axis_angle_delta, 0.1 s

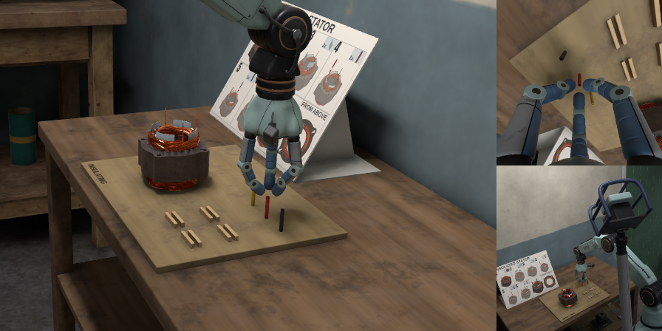R 577 172 872, 0 0 -100, -68 73 0, 13, tips 0 -15 146, 12 8 147, -13 7 147. Base. Camera 269 -906 1349, 23 90 -37, 97 -22 5

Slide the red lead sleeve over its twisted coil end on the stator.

position: 0.0 0.0 -0.2; gripper: 1.3; thumb: 0.0 -0.1 0.0; index: 0.0 0.0 0.0; middle: 0.0 0.0 0.0
